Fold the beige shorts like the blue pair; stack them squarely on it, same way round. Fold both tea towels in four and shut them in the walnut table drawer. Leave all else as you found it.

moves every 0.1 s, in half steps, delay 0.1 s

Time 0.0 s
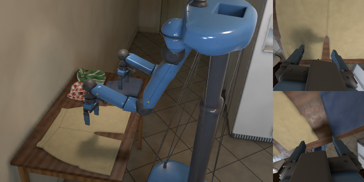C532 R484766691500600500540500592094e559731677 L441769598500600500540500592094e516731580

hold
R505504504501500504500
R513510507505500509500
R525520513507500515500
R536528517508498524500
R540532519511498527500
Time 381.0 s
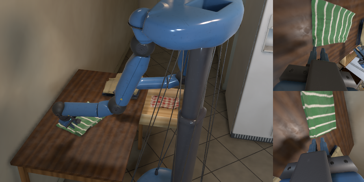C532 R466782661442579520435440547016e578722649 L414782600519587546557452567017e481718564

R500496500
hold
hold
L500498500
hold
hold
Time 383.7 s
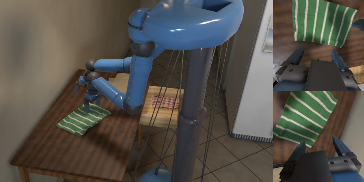C532 R415772666470595493407470481094e512699658 L438772632490599510555498583094e500722570

R486496501502492496500
L504498502498500501500
hold
hold
hold
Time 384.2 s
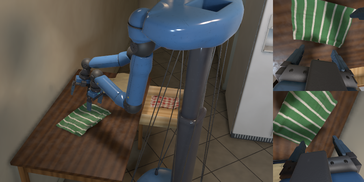C532 R412771667473596493407472476094e502689660 L440771635488599507555501584094e500722571

L500500503
R501500504 B500500502
R502500506500502500500 L501500504500502500500 B500500503
R505500506 L502498506 B500499504
R507498509500502500500 L503498508500502500500 B500499505
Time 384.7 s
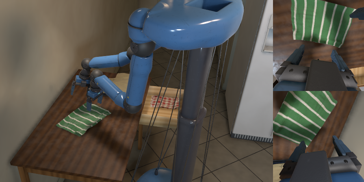C532 R412772667473596493407472476094e502689660 L440772635488599507555501584094e500721571

R508498514500504500500 L505500509500502500500 B500499507
R507500515 L506500511500504500500 B501499508
R509500515500504500500 L506500511 B501499509
R509500518500504500500 L505500514502504499500 B500499510
R510500520500504500500 L505500516500506500500 B500499511
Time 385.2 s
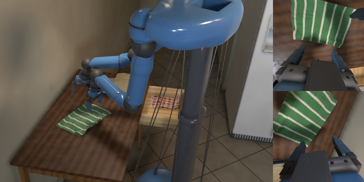C532 R412771667473596493407472476094e504692660 L440771635488599507555501584094e501721572

R513498520500504500500 L508498517500506500500 B501499512
R513500523500506500500 L508498517500504500500 B501499513
R512500526500506500500 L506500521500504500500 B500499514
R515500526500506500500 L507500522500506500500 B500498515
R516500528500506500500 L509500521500508500500 B501498516
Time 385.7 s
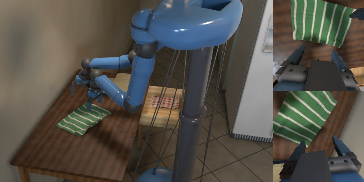C532 R412772667473596493407472476094e505696660 L440771635488599507555501584094e501721572

R517498532500506500500 L510498523500508500500 B501498517
R517500532500508500500 L510498525500506500500 B501498518
R517500532500508500500 L510500525500506500500 B501498519
R520500535500508500500 L511500527500508500500 B501498519
R518498536500508500500 L509500528502508499500 B501498520
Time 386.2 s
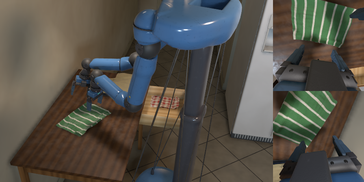C532 R412771667473596493407472476094e506701661 L440772635488599507555501584094e501720572

R521500537502508499500 L511498530502508499500 B501498521
R521500537502508499500 L512498529500508500500 B500498521
R522500538500508500500 L512500529500510500500 B500498521
R521498540500508500500 L512500531500510500500 B501497522
R522500538500510500500 L512498531500508500500 B501497523
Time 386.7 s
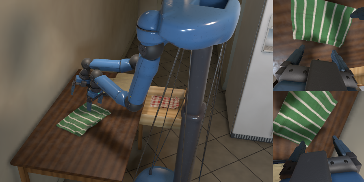C532 R412771667473596493407472476094e507705661 L440772634489599507555500583094e502719573

R522500541500510500500 L513498533500508500500 B501497524
R523500543500510500500 L513500533500510500500 B501498524
R522500541500510500500 L513500533500510500500 B501498524
R522500541500508500500 L512500531500510500500 B501498523
R523498543500508500500 L512500531502510499500 B501497524
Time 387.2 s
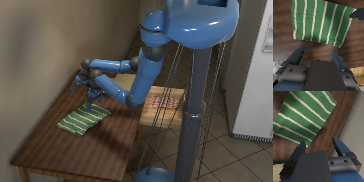C532 R412772666473596493407472476094e507709662 L440771634488599507555501584094e503718574

R524500544500510500500 L513498533503510500500 B501497524
R523502543500510500500 L513498536501510502500 B501497524
R523500543500510500500 L513498536500508500500 B501497524
R523500543502510499500 L513500533500508500500 B501497524
R523498543502510499500 L513500530500510500500 B501498524
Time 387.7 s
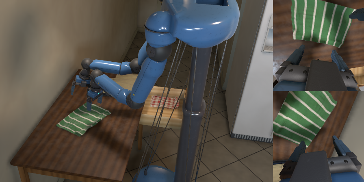C532 R412771667473596492407472476094e507712662 L440771635488599507554500584094e504717574

R525500542500510500500 L512498531500510500500 B501498524
R522500538500508500500 L512500531500510500500 B501498524
R522500541500508500500 L513500533500510500500 B501497523
R522498541500510500500 L513498533500508500500 B501497522
R522500541500510500500 L512498531500508500500 B501497522
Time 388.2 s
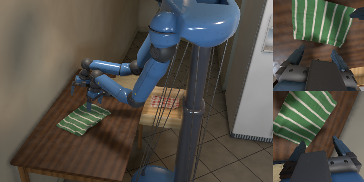C532 R412771666473596493407472476094e507715662 L440771634488599507555501584094e505715575

R521500540500508500500 L512500531500510500500 B501498522
R520500535500508500500 L511500530502508499500 B501498521
R520500535502508499500 L511500527502508499500 B501498521
R519500534502508499500 L510498525500508500500 B501498520
R519498534500508500500 L510500525500508500500 B501498519
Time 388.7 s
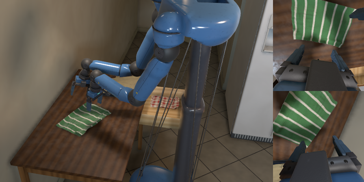C532 R411771666474596493407473475094e507717661 L440771634489599507555500584094e506713576

R519500534500508500500 L510500525500508500500 B501498519
R517500532500506500500 L510498525500506500500 B501498518
R516500531500506500500 L508498524500506500500 B500498517
R515500529500506500500 L509500521500506500500 B500498516
R514498525500506500500 L508500519500506500500 B501498515
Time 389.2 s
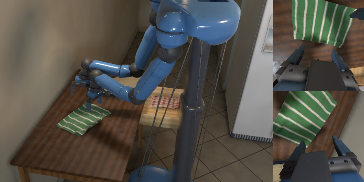C532 R411772666474596492407472475094e506718661 L440771634489599507554500584094e507712577

R514498525500506500500 L508498519500506500500 B501499514
R513500523500506500500 L506498518500506500500 B500499513
R512500521 L505500516501504502500 B500499512
R510500520501504502500 L507500515501504502500 B501499511
R508500517501504502500 L505500514500504500500 B501499510
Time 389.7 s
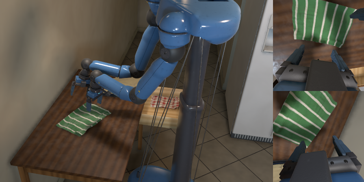C532 R411771666473596492407472475094e506719660 L440771634488599507554501584094e508711578

R507500515500504500500 L504500512 B500499508
R507500512 L505500509500502500500 B500499507
R507498512500502500500 L505498509500504500500 B500499507
R506498511502502499500 L503498508 B500499506
R505500506502502499500 L502500506 B500499504
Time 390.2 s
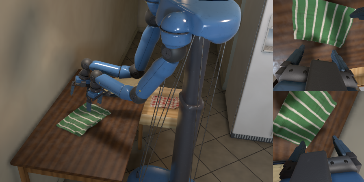C532 R411771666473596492407472475094e506720659 L440771634488599507554501584094e509711578

R502500503500502500500 B500500502
R502500503 L500498503500502500500 B500500501
hold
hold
hold
R500506500e500506500 L500506500e500506500
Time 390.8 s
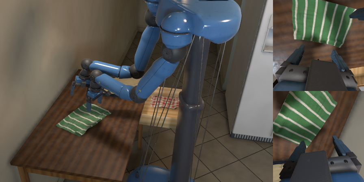C532 R411772666473596493407472475094e506720659 L440771634488599507555501584094e509710579

R500520500e500522500 L500520500e500522500
R500536500e500536500 L500536500e500536500
R500546500e500542500 L500546500e500542500
R500548500e500542500 L500548500e500542500
R500544500e500540500 L500544500e500540500
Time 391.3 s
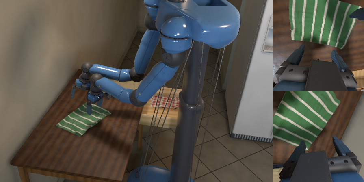C532 R411779666473596493407472475094e506727659 L440779634488599507555501584094e508717579

R500534500e500540500 L500532500e500540500
R502516499e500528500 L500516500e500530500
hold
hold
hold
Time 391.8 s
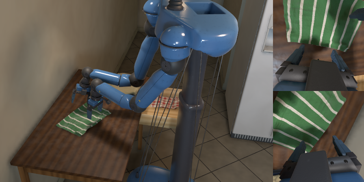C532 R411786666473596493407472475094e506735659 L440786634488599507555501584094e508725579

hold
R497502500500494497500 L500502500
R494506495501486494500 L498506501
R491508492503476490500 L495508504
R488510491504470489500 L494510505499500498500
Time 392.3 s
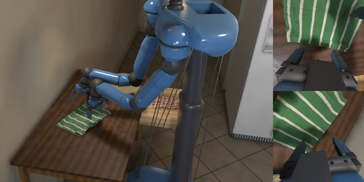C532 R411787665476597492408474470094e504734660 L440787634488599507555501584094e508725579

R487510490504470489500 L495510506
R489512489503470488500 L496512505
R487510490505468486500 L496512505500500497500
R487510490505468486500 L494510505
R487510490503468488500 L494510505
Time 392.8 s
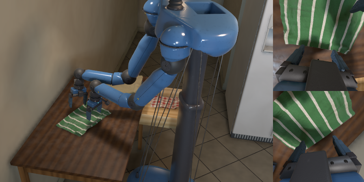C532 R407790662490599490419486443094e493730660 L438790636490599506555500584094e506723581

R488510491503468488500 L495510504
R488510491504470489500 L495510504499500498500
R488508491504470489500 L494510505
R491506495503476490500 L496508505
R494504495502484493500 L498506504
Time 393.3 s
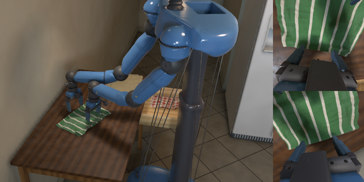C532 R404793660505600493439498421094e480724659 L437793637491599506554500584094e503720584

R498502497500492497500
hold
R503500500500500500500
hold
R500500500
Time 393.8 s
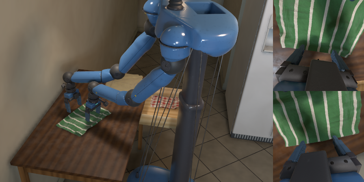C532 R403794659509599494445500417094e476721659 L436794637491599506554500584094e502720584

hold
R499508498 L499510498499500498500
R501526494501500502500 L498526497
R499538493 L496538495499502498500
R499542493501500502500 L496542495499502498500
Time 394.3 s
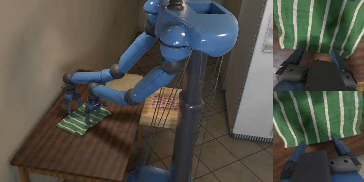C532 R403797659508599494445500417094e476721659 L436797637492600505554500584094e501719585

R499530493 L496532495
R500514497501500502500
L502502499
L503498500500500500500
hold
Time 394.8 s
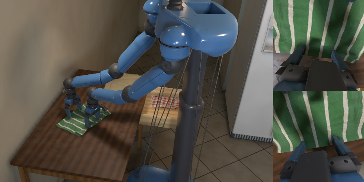C532 R403804658507600495445500417094e474720658 L435804636493600505555500583094e498716587

hold
hold
R500504500 L500504500
R502506499 L500508500
R502506499 L500508500
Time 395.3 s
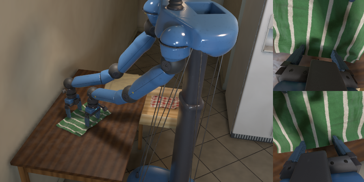C532 R403804658507600495445500417094e474720658 L435804636493600505555500583094e497715587

R501506502 L502506499
R501506502 L500504500
R500504500
hold
hold
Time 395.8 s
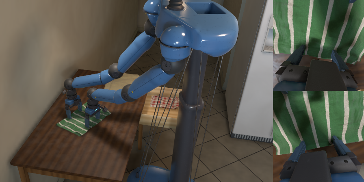C532 R403805658507600495445500417094e474719658 L435805636493600505555500583094e497714588

L502502499
R498502501 L500504500
R498504501 L500504500
R500506500
hold
L500506500
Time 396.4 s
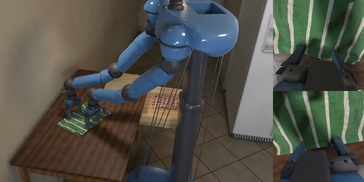C532 R403806658507600496445500417094e473719658 L435805636492600504555500583094e496714588

hold
hold
hold
R500506500
hold
R500508500
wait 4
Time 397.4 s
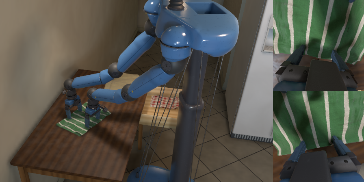C532 R403806658507600496445500416094e473719658 L435805636492600504555501583094e496714588

R500506500500500500490 L500508500502500499490
R500506500500500500490 L500506500502500499490
R500508500499500498490 L500506500500500500490
hold
R501508502500500500490
R503508500500500500490 L499508498
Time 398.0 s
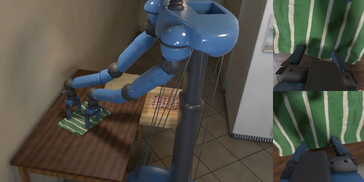C532 R403806658507600495445500416084e473718658 L435805636492600504555501583094e496714588

R503506500499500498490 L500508500502500499490
R501508502499500498490 L502506499502500499490
R500508500500500500490 L502506499500500500490
R500508500500500500490 L500508500500500500490
R503508500499500498496 L500508500500500497490
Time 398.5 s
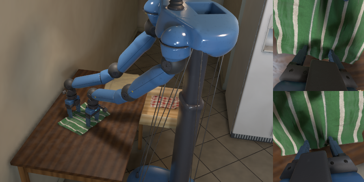C532 R403806658506600496445500416065e473719658 L435805636492600504555501583074e496714588

L502508499500500497490
L500508500502500499490
R503510500 L503506500502500499497
hold
L500508500
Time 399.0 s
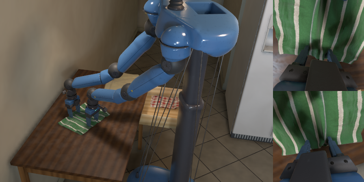C532 R403806658507600495445500416061e473719658 L435805636493600504555500583065e496713588

R503508500 L500508500
hold
hold
R502510499
hold
hold
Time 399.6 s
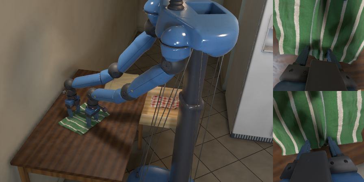C532 R403806658507600496445500416061e473719658 L435805636493600504555500583062e495713589

R503510500499500498490 L500506500502500499490
R503510500499500498490 L500506500502500499490
R503508500499500498490 L501508502500500500490
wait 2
R502510499500500500490 L502506499502498499490
R502510499500500500490 L502506499502498499490
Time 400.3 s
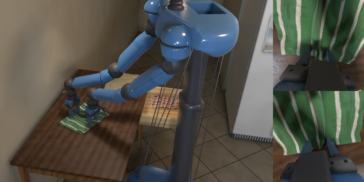C532 R403806658507600495445500416051e473719658 L435805637493600504556501583052e496713589

R503508500499500498490 L502508499502500499490
L500508500502500499490
R500508500499500498490 L500508500500500500497
R500508500500500497490
R501508502500500497497
